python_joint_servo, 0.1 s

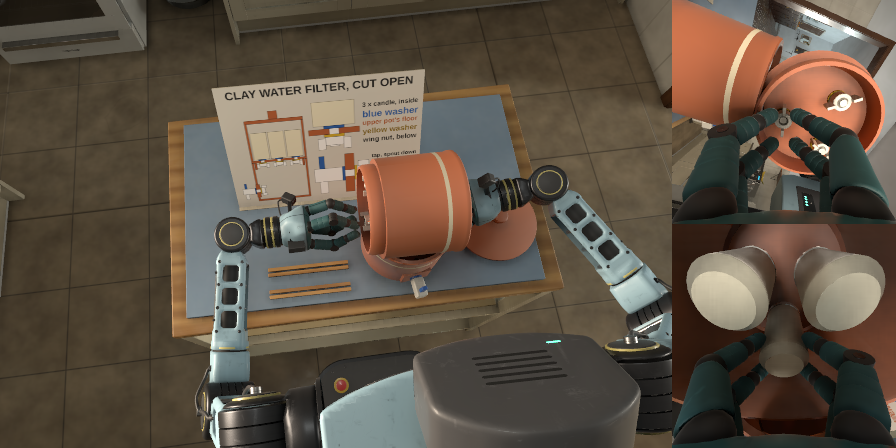R joints 14 45 -28 103 119 -64 16, 415 -77 1030, -3 97 -24, 100 0 -10, 35, tips 18 -25 130, 19 25 131, -19 24 130, -19 -24 130. L joints 2 19 -5 99 106 -82 118, 415 71 1033, 1 -100 -3, 33 -3 94, 11, tips 19 14 131, 19 -14 131, -19 -14 131, -19 13 131. Torso joints 793. Base. Camera 110 136 1941, 32 -4 -95, -13 -99 0
right.servo_j([0.239, 0.784, -0.484, 1.802, 2.071, -1.124, 0.281])
right.gripper.move(0.035)
right.move_thumb(0.018, -0.025, 0.130)
right.move_index(0.019, 0.025, 0.131)
right.move_middle(-0.019, 0.024, 0.130)
right.move_ring(-0.019, -0.024, 0.130)
left.servo_j([0.038, 0.334, -0.092, 1.719, 1.857, -1.433, 2.056])
left.gripper.move(0.011)
left.move_thumb(0.019, 0.014, 0.131)
left.move_index(0.019, -0.014, 0.131)
left.move_middle(-0.019, -0.014, 0.131)
left.move_ring(-0.019, 0.013, 0.131)
torso.move(0.793)
base.move(0.000, 0.000, 0.000)

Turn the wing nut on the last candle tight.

right.servo_j([0.238, 0.784, -0.483, 1.802, 2.072, -1.125, 0.280])
right.gripper.move(0.020)
right.move_thumb(0.017, -0.002, 0.122)
right.move_index(0.024, -0.011, 0.113)
right.move_middle(-0.014, -0.010, 0.114)
right.move_ring(-0.014, 0.010, 0.114)
left.servo_j([0.038, 0.323, -0.103, 1.728, 1.840, -1.421, 2.024])
left.move_ring(-0.019, 0.014, 0.131)
